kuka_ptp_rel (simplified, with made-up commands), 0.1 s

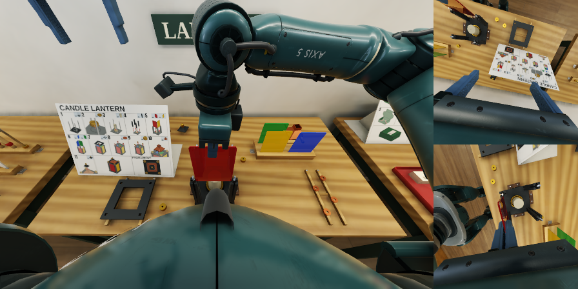R joints 101 16 -79 115 -76 94 11, 310 10 315, 0 7 -100, 100 0 0, 2. L joints 147 34 -127 77 -47 101 -148, 462 250 492, 0 0 -100, 0 100 0, 110. Torso joints 500. Base. Head 0 49. Camera 108 0 566, 66 0 -75, 0 -100 0

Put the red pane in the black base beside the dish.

R: PTP_REL {A1 -0.17, A2 0.04, A3 -0.17, A4 0.10, A5 -0.23, A6 -0.13, A7 0.00}
R: GRIP(0.0)
